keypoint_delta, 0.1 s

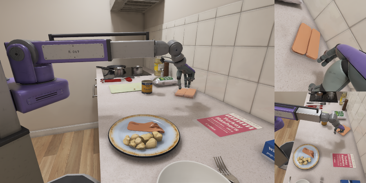R 261 230 771, 3 99 -17, 77 8 63, 55, tips 15 13 122, 24 83 123, 7 82 123, -9 31 78, -18 33 70. Camera 324, 0 32 95, 100 1 0

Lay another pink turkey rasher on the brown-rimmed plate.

R527503568538499487521492505t499500500m500500500r500500499l500500501
